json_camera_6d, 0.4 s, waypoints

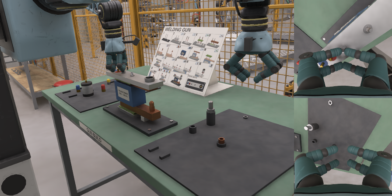R 271 -39 689, 9 94 33, 80 13 -58, 18, tips 19 -17 109, 19 17 109, -19 17 109, -19 -16 109. L -104 -88 977, 9 94 33, -10 34 -94, 3, tips 19 10 108, 19 -10 108, -19 -6 107, -19 5 108. Base. Camera 381, -9 -94 -33
{"right": {"position": [0.271, -0.039, 0.689], "rotation": [0.587, -0.320, 0.744, 0.805, 0.131, -0.579], "gripper": 0.018, "thumb": [0.019, -0.017, 0.109], "index": [0.019, 0.017, 0.109], "middle": [-0.019, 0.017, 0.109], "ring": [-0.019, -0.016, 0.109]}, "left": {"position": [-0.104, -0.088, 0.977], "rotation": [0.991, -0.053, -0.124, -0.099, 0.340, -0.935], "gripper": 0.003, "thumb": [0.019, 0.010, 0.108], "index": [0.019, -0.010, 0.108], "middle": [-0.019, -0.006, 0.107], "ring": [-0.019, 0.005, 0.108]}, "base": [0.000, 0.000, 0.000]}

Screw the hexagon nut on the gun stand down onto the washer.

{"right": {"position": [0.271, -0.039, 0.689], "rotation": [0.587, -0.319, 0.744, 0.805, 0.131, -0.579], "gripper": 0.018, "thumb": [0.019, -0.017, 0.109], "index": [0.019, 0.017, 0.110], "middle": [-0.019, 0.017, 0.110], "ring": [-0.019, -0.017, 0.109]}, "left": {"position": [-0.105, -0.087, 0.977], "rotation": [0.991, -0.052, -0.120, -0.096, 0.339, -0.936], "gripper": 0.010, "thumb": [0.019, 0.013, 0.108], "index": [0.019, -0.014, 0.108], "middle": [-0.019, -0.010, 0.107], "ring": [-0.019, 0.009, 0.108]}, "base": [0.000, 0.000, 0.000]}
